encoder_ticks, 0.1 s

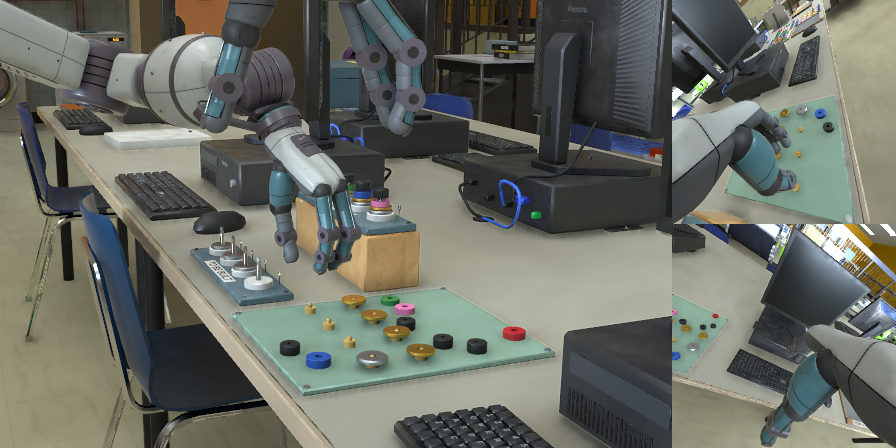R joints 83 90 -39 129 75 -72 41, 585 -420 342, 0 0 -100, 100 0 0, 119, tips 21 -14 152, 30 130 154, 6 130 155. L joints 88 46 -71 115 60 -59 15, 667 51 95, 0 1 -100, -63 78 1, 41, tips 21 -27 153, 34 -89 155, 9 -89 155. Torso joints 406. Base. Camera 459 -1159 428, 19 95 -23, 98 -20 1
2988,3070,1602,3514,2899,1224,2517,119,21,-14,152,30,130,154,6,130,155,3053,2576,1240,3356,2725,1376,2224,41,21,-27,153,34,-89,155,9,-89,155,406,0,0,2048

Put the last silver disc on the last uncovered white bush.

2988,3072,1601,3514,2901,1227,2517,119,21,-14,152,30,130,154,6,130,155,3061,2501,1233,3319,2689,1353,2257,41,21,-26,153,34,-89,154,9,-88,155,406,0,0,2048
